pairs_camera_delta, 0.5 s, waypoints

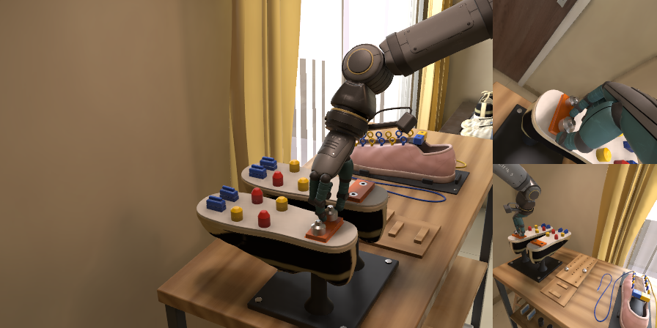R 127 69 858, 7 90 43, -71 34 -62, 17, tips 13 19 104, 13 60 106, 5 37 62. Base. Camera 612, -6 -91 -42

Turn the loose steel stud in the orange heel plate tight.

position x=+0 y=-1 z=+1 rotation rx=-4.7 ry=-59.0 rz=-27.7 grip=-9 thumb thumb_x=+0 thumb_y=+5 thumb_z=+0 index index_x=+0 index_y=-8 index_z=+0 middle middle_x=+0 middle_y=+0 middle_z=+0
